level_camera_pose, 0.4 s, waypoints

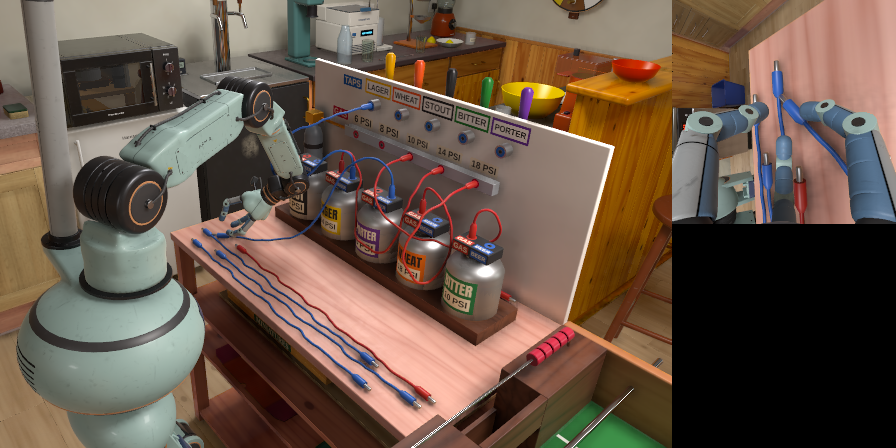R -289 796 1463, -76 64 9, 64 77 -7, 36, tips 0 -26 146, 22 13 146, -23 13 146. Base. Camera 844, 1 47 88, 100 -3 0
R428699616424564509564577493036t500500500i500500500m500500500 B500500500

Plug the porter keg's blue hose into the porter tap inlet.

R426701616424564509564576493031t500504500i496498500m503498500
